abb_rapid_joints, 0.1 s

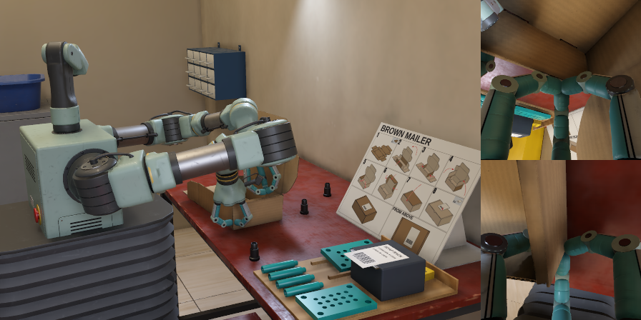R joints 103 22 -108 118 -120 74 23, 448 -12 19, 20 21 -96, -53 -80 -28, 10, tips 0 -15 131, 10 7 130, -9 7 130. L joints 86 18 -73 87 -126 103 95, 556 -11 87, 11 -32 -94, 52 82 -22, 0, tips 0 8 132, 7 -3 133, -6 -3 133. Torso joints 182. Base. Camera -209 -1326 604, 44 86 -26, 88 -47 -3
T_ROB_R: MoveAbsJ [102.9,22.4,-107.8,118.4,-119.9,73.5,22.6], vmax, fine, tool0;
T_ROB_R: g_MoveTo 9.8;
T_ROB_R: Set_thumb [0.0,-14.6,130.8];
T_ROB_R: Set_index [10.0,7.1,129.9];
T_ROB_R: Set_middle [-9.3,7.3,129.7];
T_ROB_L: MoveAbsJ [85.9,18.2,-72.9,87.3,-126.2,103.1,95.2], vmax, fine, tool0;
T_ROB_L: g_MoveTo 0.0;
T_ROB_L: Set_thumb [0.0,8.4,132.2];
T_ROB_L: Set_index [6.5,-3.0,132.7];
T_ROB_L: Set_middle [-6.4,-2.8,133.1];
Set_torso [181.7];
Set_base [0.0,0.0,0.0];

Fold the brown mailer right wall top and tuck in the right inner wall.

T_ROB_R: MoveAbsJ [102.8,22.5,-107.7,118.5,-120.0,73.4,22.6], vmax, fine, tool0;
T_ROB_R: g_MoveTo 8.7;
T_ROB_R: Set_thumb [0.0,-12.6,128.8];
T_ROB_R: Set_index [11.0,4.1,129.9];
T_ROB_R: Set_middle [-12.3,7.3,129.7];
T_ROB_L: MoveAbsJ [84.3,18.1,-73.3,87.4,-127.1,101.7,95.8], vmax, fine, tool0;
T_ROB_L: Set_thumb [0.0,6.0,131.4];
T_ROB_L: Set_index [3.2,-0.9,130.5];
T_ROB_L: Set_middle [-2.8,-0.7,130.5];
